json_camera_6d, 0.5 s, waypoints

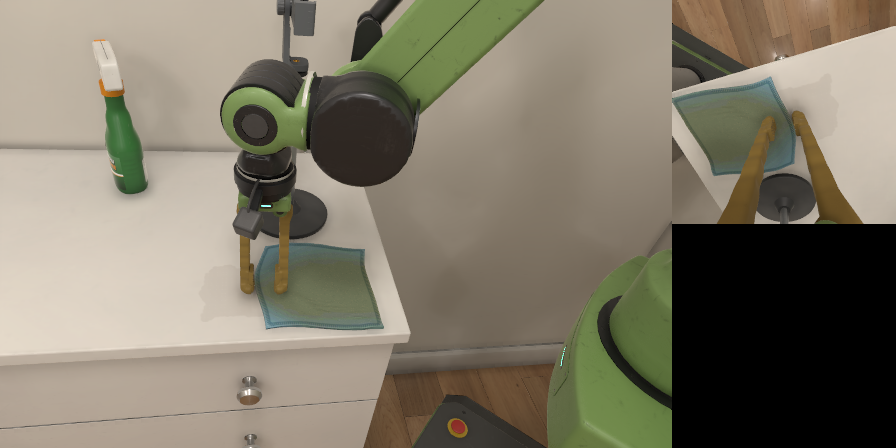R -97 77 642, -10 77 63, -99 -3 -13, 26. Camera 491, 10 -77 -63
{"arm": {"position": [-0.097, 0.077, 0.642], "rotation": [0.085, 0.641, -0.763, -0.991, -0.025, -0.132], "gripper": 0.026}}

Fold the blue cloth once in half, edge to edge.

{"arm": {"position": [-0.097, 0.077, 0.642], "rotation": [0.085, 0.641, -0.762, -0.991, -0.027, -0.133], "gripper": 0.000}}
